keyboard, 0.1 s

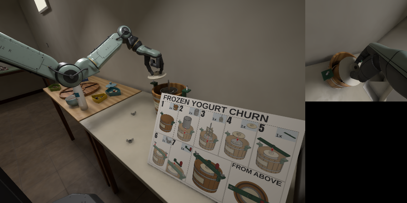R -2 234 819, 11 99 -1, 98 -11 -14, 17, tips 20 31 149, 20 80 150, 8 54 76, -14 52 68. Base. Camera 505, -5 46 89, 99 10 0

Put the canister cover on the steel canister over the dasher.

> d18 f1 s3 e1 j1 x15 thumb 0 1 -1 index 0 -2 -1
